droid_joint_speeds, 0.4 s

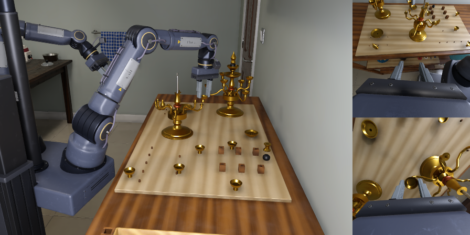R joints 4 31 -34 59 0 86 97, 488 -476 176, -3 3 -100, -77 63 4, 36. L joints -3 22 33 98 7 47 124, 417 -67 229, 7 -68 -73, -99 -10 0, 42. Torso joints 503. Base. Camera -794 -830 581, 87 33 -36, 35 -94 0

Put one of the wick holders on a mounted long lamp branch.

[-0.02, 0.02, 0.01, 0.04, 0.00, -0.05, 0.03, 0.76, 0.00, 0.00, 0.00, 0.00, 0.00, 0.00, 0.00, 0.62, 0.000, 0.000, 0.000, 0.000]
